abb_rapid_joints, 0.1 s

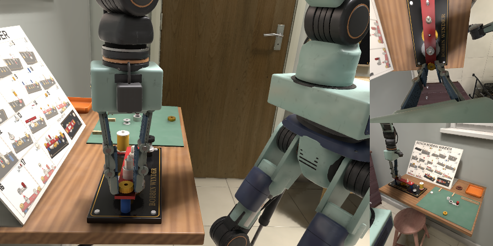R joints 0 42 11 95 -10 45 -62, 554 78 875, 0 0 -100, -98 21 0, 24. Torso joints 360. Base. Camera 689 492 1137, -46 -81 -35, -88 47 7
MoveAbsJ [-0.5,41.7,10.9,94.8,-10.1,44.6,-62.2], vmax, fine, tool0;
g_MoveTo 24.1;
Set_torso [360.0];
Set_base [0.0,0.0,0.0];

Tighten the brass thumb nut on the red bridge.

MoveAbsJ [-5.0,41.3,4.6,94.9,-4.0,44.1,-40.3], vmax, fine, tool0;
g_MoveTo 19.5;
Set_base [0.0,0.2,0.0];
